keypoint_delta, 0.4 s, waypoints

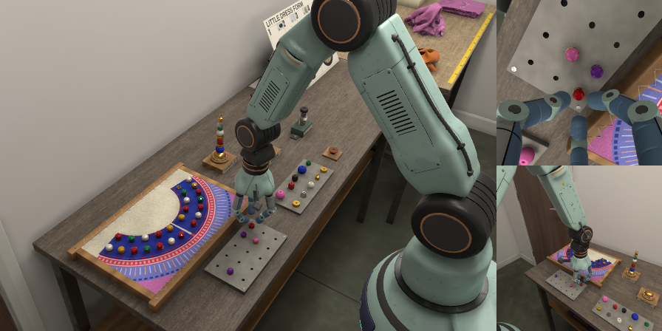R 48 792 798, 1 100 -1, -89 1 45, 21, tips 0 -19 147, 16 9 146, -16 9 146. Base. Camera 1646, 3 62 78, 100 -5 0

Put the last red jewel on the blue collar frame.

R499533501505499497497499501t500500500i500500500m500500500 B500500500
